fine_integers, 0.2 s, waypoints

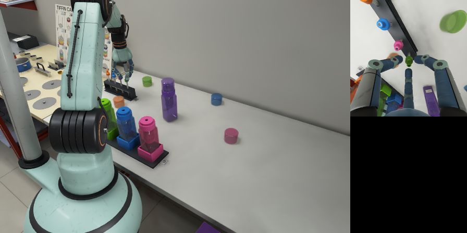R 459 349 121, 0 0 -100, 49 -87 0, 29, tips 0 -23 147, 20 12 147, -19 11 147. Base. Camera -281 -507 671, 64 49 -59, 58 -81 -5
45901,34862,12070,-30346,-7989,33,2948,0,-2306,14684,1960,1160,14655,-1941,1115,14661,0,0,0

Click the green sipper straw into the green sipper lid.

45920,34867,12086,-30361,-7964,24,1944,0,-1706,14684,1560,860,14655,-1541,915,14660,4,-1,0
